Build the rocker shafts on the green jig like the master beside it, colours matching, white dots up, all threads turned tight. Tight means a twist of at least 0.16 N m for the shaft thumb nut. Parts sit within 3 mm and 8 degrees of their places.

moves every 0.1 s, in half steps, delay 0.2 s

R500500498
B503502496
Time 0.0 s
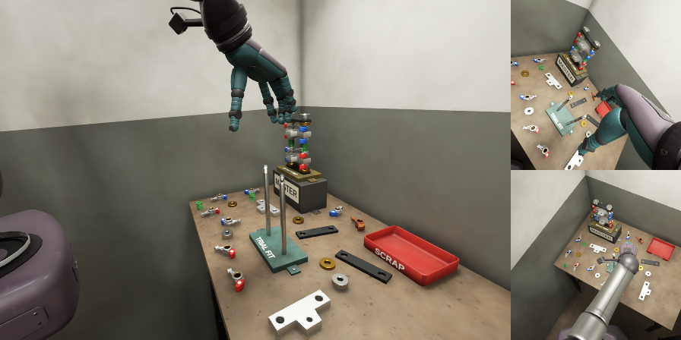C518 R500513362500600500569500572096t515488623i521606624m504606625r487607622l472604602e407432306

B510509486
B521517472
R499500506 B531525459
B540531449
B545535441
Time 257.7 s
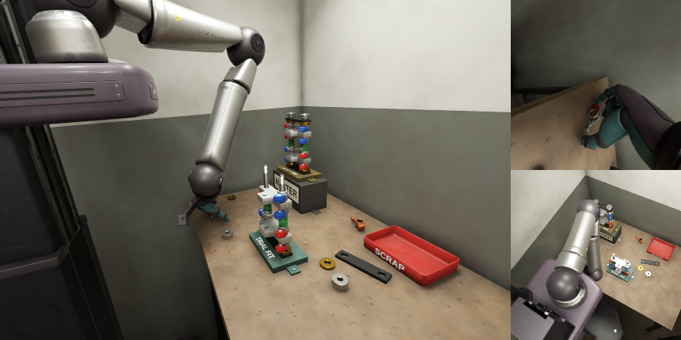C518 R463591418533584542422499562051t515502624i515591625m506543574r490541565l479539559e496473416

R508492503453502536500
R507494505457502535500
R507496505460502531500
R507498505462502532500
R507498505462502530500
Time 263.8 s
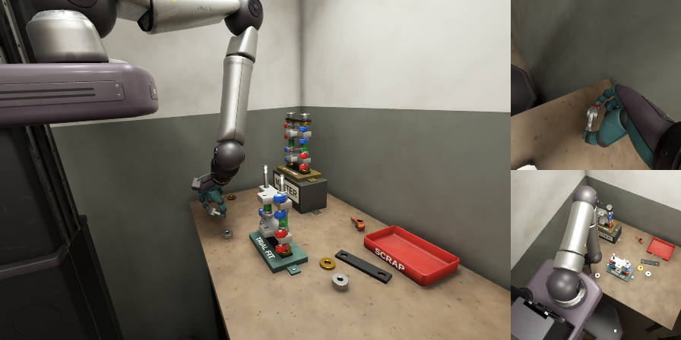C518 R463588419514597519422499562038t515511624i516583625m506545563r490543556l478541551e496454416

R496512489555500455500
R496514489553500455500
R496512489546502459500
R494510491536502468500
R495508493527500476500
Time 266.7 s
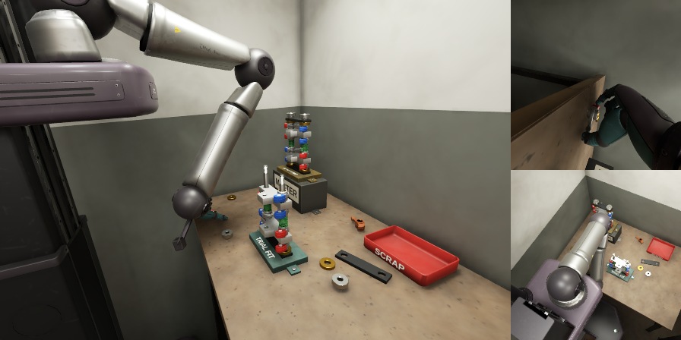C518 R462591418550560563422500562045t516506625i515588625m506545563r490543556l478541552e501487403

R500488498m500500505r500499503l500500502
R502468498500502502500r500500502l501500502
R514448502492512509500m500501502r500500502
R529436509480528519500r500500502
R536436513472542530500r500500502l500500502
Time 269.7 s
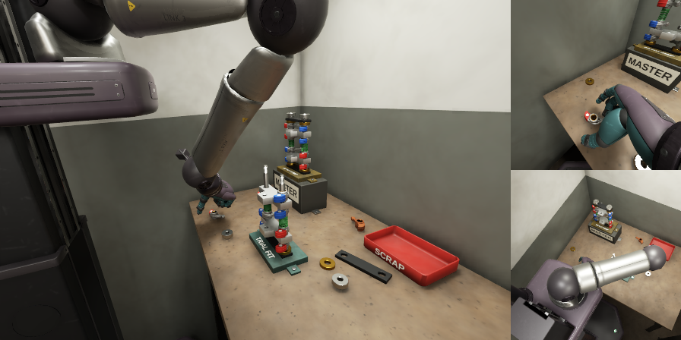C518 R461582416458584535564500577050t515503625i515591625m506544574r490540566l479539559e511477334

hold
R503510505500504500500t500506500i500493500
R506520509500506500500t500511500i500488500
R506534511t500511500i501489500
R504540509500504500500t500510500i501489500
R503538505t500509500i500495500
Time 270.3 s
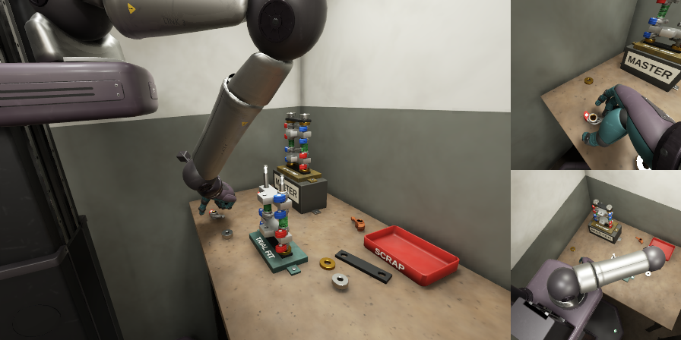C518 R462584417459584536566500575038t515510625i515582625m506544574r490540566l479539559e511479334

R502530502t500502500i500495500
R500518500t500502500
Ri500497500
Rt500506499i500493499m500500499r500500499l500500499
Rt500503500i500497500m500499500r500501500l501500500
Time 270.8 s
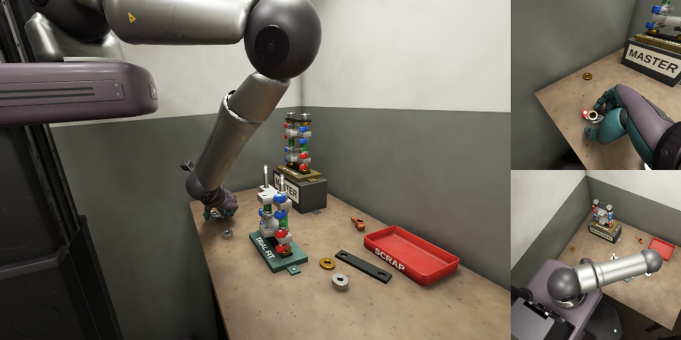C518 R462590418459584536567500574026t515518625i515574625m506544574r490540566l479539559e510485335

Rt500501500i500501500
Rm500500501r500500501l500500501
Rt500505500i500494500
Rt500512500i500488500
Rt500512500i500488500
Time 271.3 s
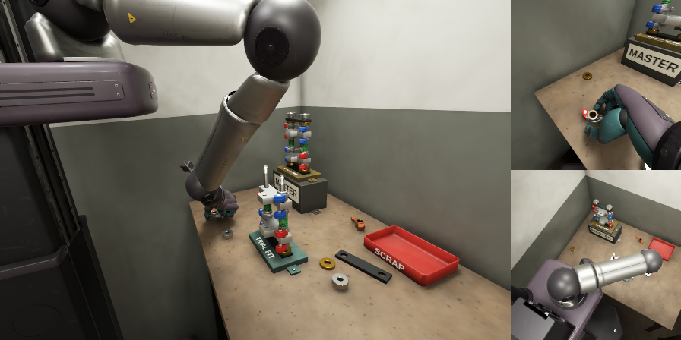C518 R462590418459584536567500574022t515521624i515572625m506543574r490540566l479539560e509485335

Rt500504499i500497499
Rt500506498i501494498m500500498r500500498l501501498
Rt501512495i502488495m500500497r500500497
R498496500t501515495i502486495l501500497
R498482500t502516496i503484495m500500497r500500497l501500497
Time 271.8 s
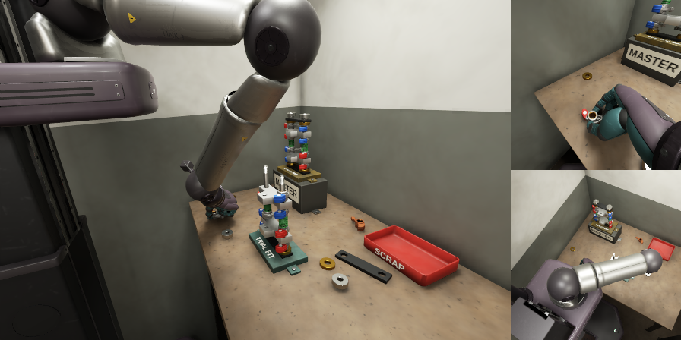C518 R462590418459584536567500574008t515530624i515563625m506544573r490540565l479540558e509485335

R501464494t502516496m500500497r500500497
R515448470500496500500m500500497r500500497l500500498e501442462
R528438444502492500500m500500497r500500497l500500498e492420433
R544424423502486500500e477394404
R549412417500480500500m500500497r500501497l500501498e465374392
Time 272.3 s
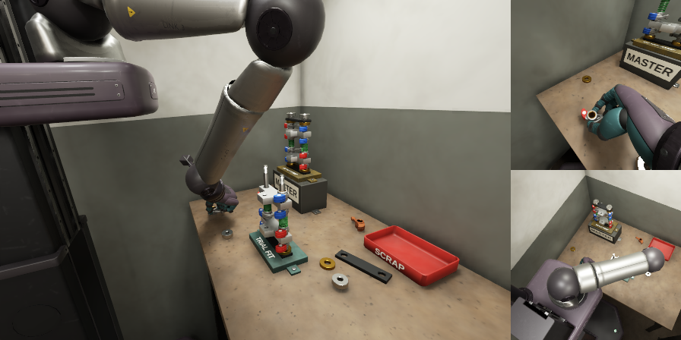C518 R464585416459584536566500575007t515531624i516562625m507544569r490540561l479540555e510481334

R547400429500476500500e454370396
R540394446498474500500m500500497l500501498
R533396465498474500500m500500497r499501498
R526402478498476500500
R527400485498476500500
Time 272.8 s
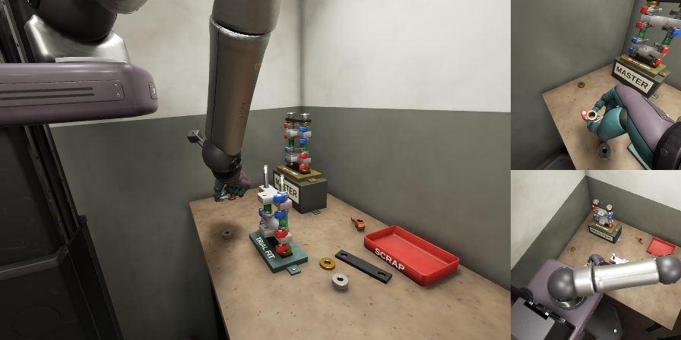C518 R474564402454584530553499585007t515531624i516562625m507544564r490541557l479541552e503452313

R533392488500474500500t503515495m500501499r500502499l500501499
R551388485500476500500
R571390476500478502500
R597406467e461380593
R615426458499494504500e467424561
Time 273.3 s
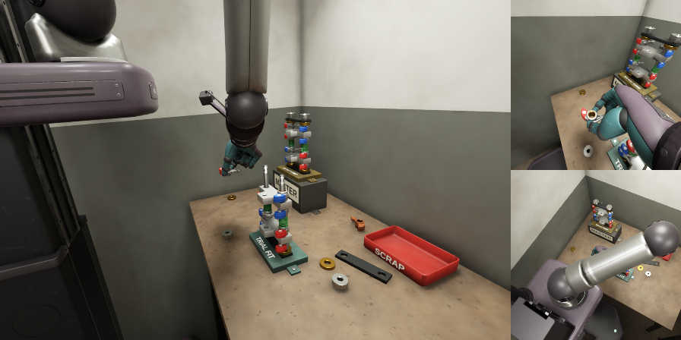C518 R483544398451585522539499592008t516531624i516563625m507545563r490543556l478542551e502418335

R622450455500502502500
R614470455500504502500
R590486465500504500500
R563500475500504500500
R535504486
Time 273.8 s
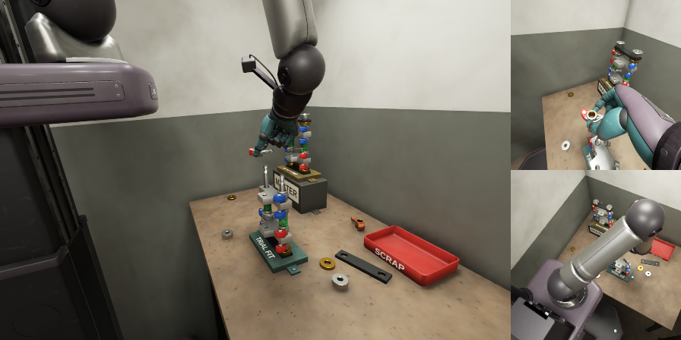C518 R504534391450584521538500593008t516531624i516563625m507545563r490543556l478542551e497409342

hold
hold
hold
hold
hold
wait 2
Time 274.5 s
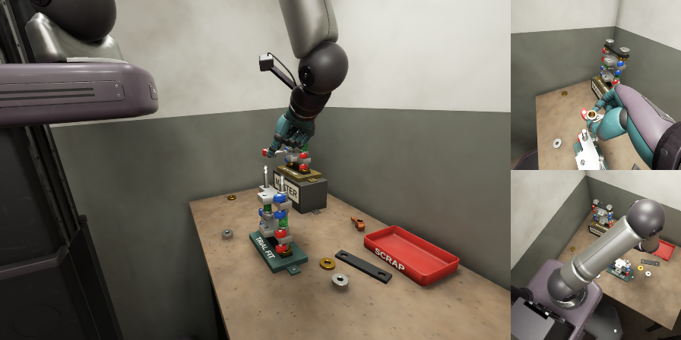C518 R510534389450584521539500592008t516531624i516563625m507545563r490543556l478542551e499410343

hold
R488500488500502498500
R478504476499504496500
R471508468497506495500
R473512469497504495500
R482518478
R490524488
R495530495e513526482
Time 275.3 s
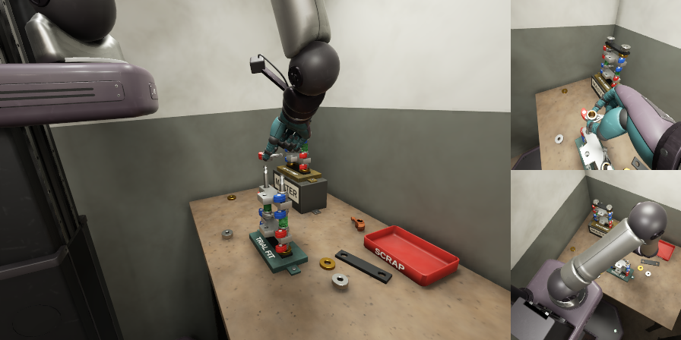C518 R507536385452585522541500591008t516531624i516563625m507545563r490543556l478542551e498410340

R496532497e515530482
R498534498e517532485
R498538500
R498546500500502498500
R498552500
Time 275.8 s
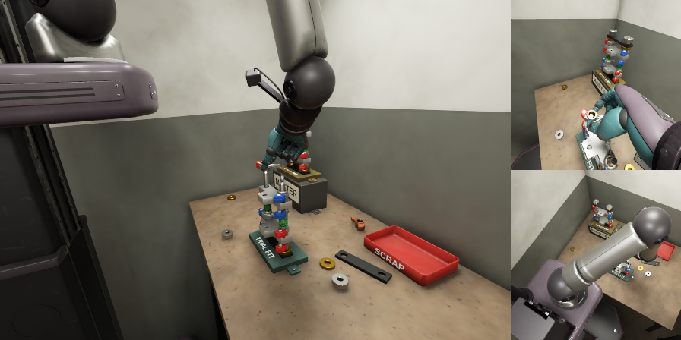C518 R506541383453586521542500591008t516531624i516563625m507545563r490543556l478542551e500414337

R498548498
R498536498
hold
hold
R498502500
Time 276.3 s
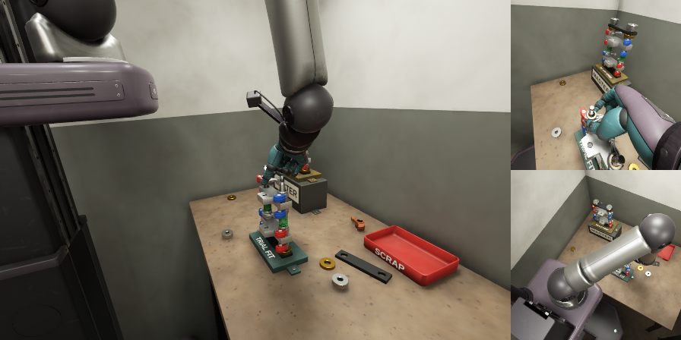C518 R506551383453586522542500591007t517531624i516563625m507545563r490543556l478542551e504423335

hold
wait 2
Rt500507498i500492497
Rt500501500i500499500
Rt500498500i500502500
Rt500496500i501504500
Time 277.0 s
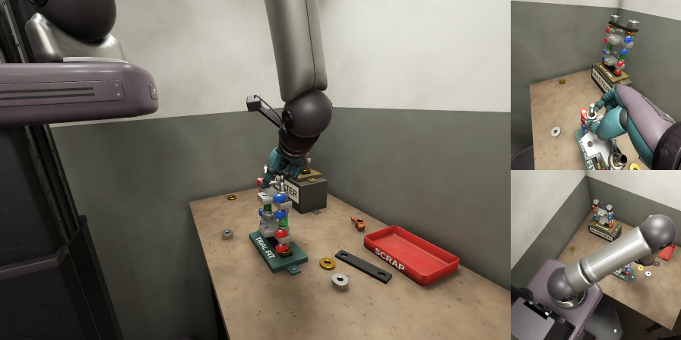C518 R506552383454586522542500591008t517531624i516563625m507545563r490543556l478542551e505424335

Rt499492500i500508500m500499503r500499502l500499501
Rt499492500i499508500m500499507r500497503l501497503
Rt499495500i499505500m500499509r500498506l500499504
Rr500499504l500499503
R498494500m500500505l500501504
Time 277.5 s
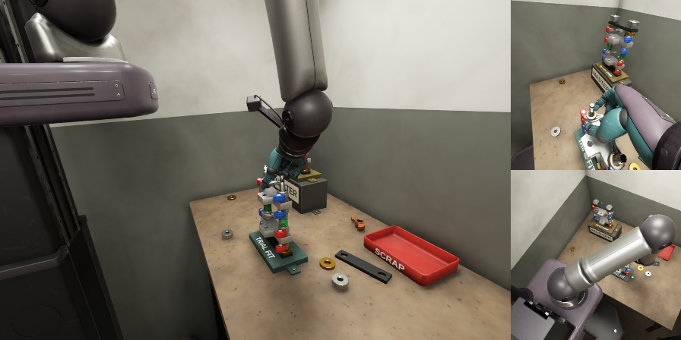C518 R506552383454586522542500591019t516524624i516571625m507544566r490542557l478540552e505424335

R498488498r500500502l501499504
R498482498l501499504
R498480498r500500502
R498484500r500500502
R498490500r500500502
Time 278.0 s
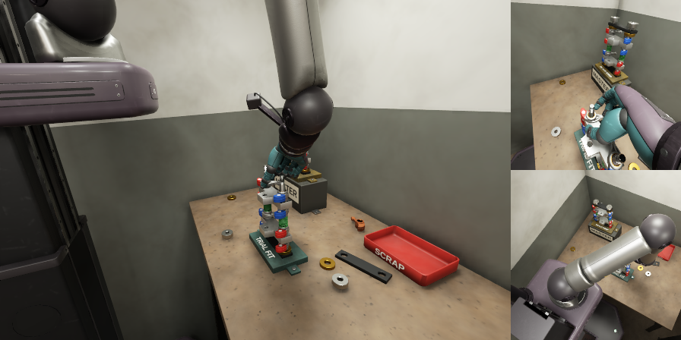C518 R506551383454586522542500591021t516522624i516572625m507543574r490540563l479539558e504423335

Rr500500502
hold
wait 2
Rt499496501i499505501
Rt499486502i499516502
Rt499475501i499526500
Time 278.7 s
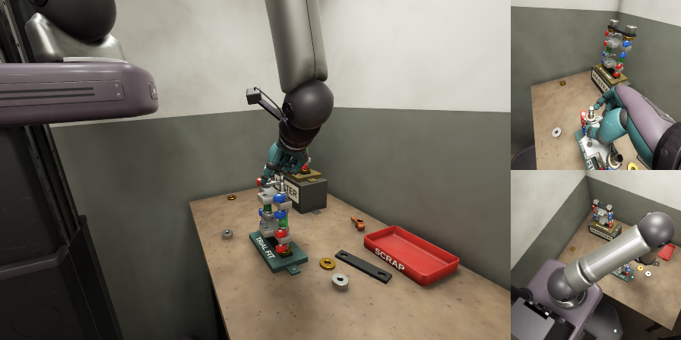C518 R506549383454586522542500591021t516521624i516572625m507543574r490540566l479539559e503421335

Rt500472498i500527497
Rt501479497
Ri501508498
Rt500496499
hold
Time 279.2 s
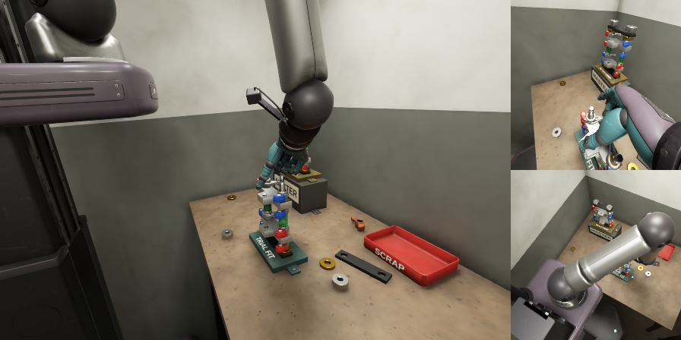C518 R506549383454586522542500591067t515492624i515603624m507543574r490540566l479539559e503421335

R500496498t500505501i500495501
R505482493500494498500t500511502i500489502
R513464486500488498500t500513501i500487501
R527442476501474496500t500512499i500487495e485460528
R541434465499460494500t500510493i500489490e486460534
R554452459500444490500t500511487i501488483
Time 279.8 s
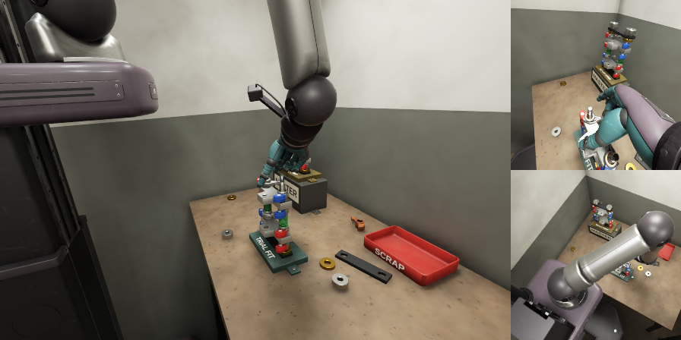C518 R507546382454586521540499592057t515498625i515595626m507543574r490540566l479539559e503419337

R563484456498434489500t500511484i500493489
R567520455498428489500t499504491i500496493e543552565
R569546455500426490500t499501497i499500500e556578585
R565570455500426488500t500503499i500497499m500500499e560600596
R561588454502428488500t501503497i500499498m500500501e558622598
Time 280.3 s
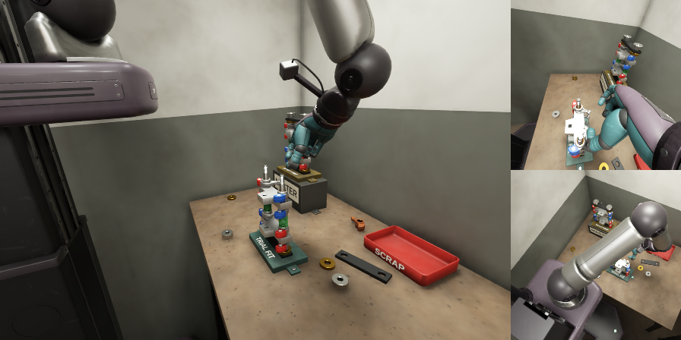C518 R518540374455589504505498600031t516515609i516579609m507543574r490540566l479539559e504417345

R554608451502434488500t500503500i500497499m499500500e549638590
R546620449504440491500t500500498i500501499m500500501e539652576
R537630450504448491500e529660556
R531634451503454492500
R524628460503464494500e503652515
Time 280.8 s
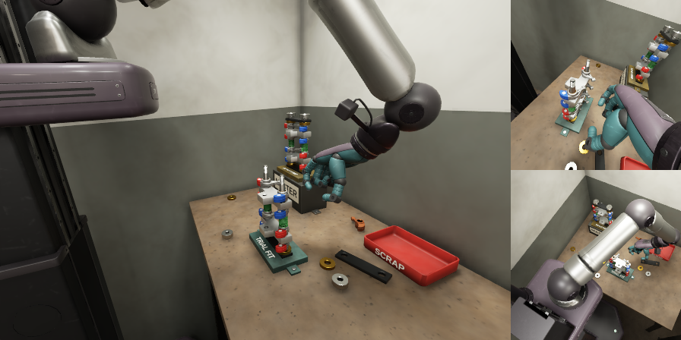C518 R531561363465593485455498589028t515517608i516577608m506543574r490540566l479539559e516448364

R518616469501474494500e497638506
R510590479501482496500e491608506
R504566489e489578502
R501538496
hold
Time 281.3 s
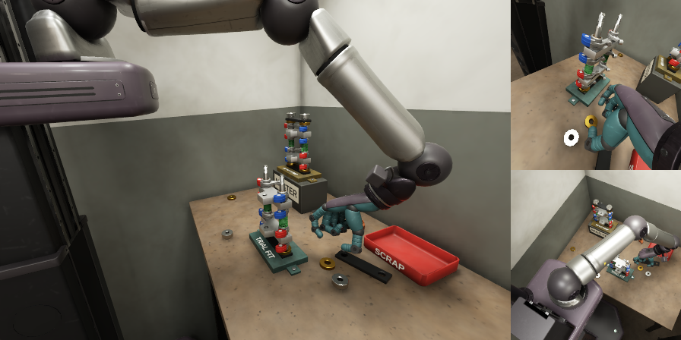C518 R536582356471594480438498578029t516516607i516578607m507543574r490540566l479539559e516470366

hold
hold
hold
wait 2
R493508503
R490520508
